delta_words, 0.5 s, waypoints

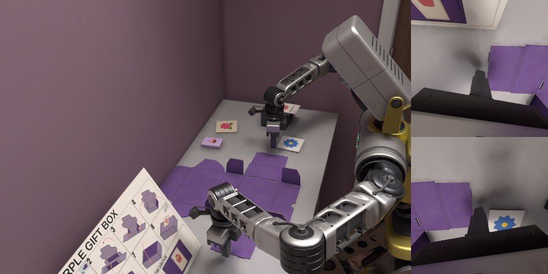R 195 925 1319, 0 100 0, 20 0 98, 0. L -8 926 807, 0 100 0, 52 0 85, 0. Base. Camera 960, -4 55 83, 100 7 0

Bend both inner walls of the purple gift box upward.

R left 2 down 25 near 2 tipaway 0 open 1 L right 1 down 24 away 6 tipaway 0 B500500500
